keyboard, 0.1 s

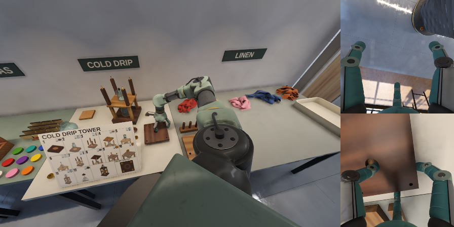R -70 663 560, -2 100 -3, 56 4 83, 84, tips 0 -50 146, 44 26 146, -43 25 146. L -354 321 -495, 0 100 0, 55 0 84, 142, tips 0 82 147, 71 -41 147, -71 -41 147. Base. Head -57 43. Camera 695, 0 69 73, 100 0 0

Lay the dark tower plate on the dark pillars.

R> r11 w1 x15
